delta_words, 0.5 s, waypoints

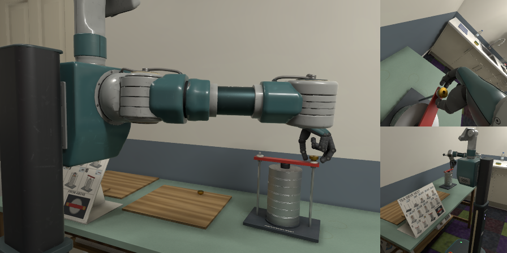R 398 171 825, -1 100 1, 92 2 -40, 34, tips 15 22 124, 24 71 125, 6 71 125, -10 40 64, -22 40 56. Base. Camera 416, 0 10 100, 100 -2 0

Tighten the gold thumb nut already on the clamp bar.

R left 2 up 3 tipaway 1 ccw 63 tipright 1 close 1t500500500i500500500m500500500r500500502l500500503 B500500500
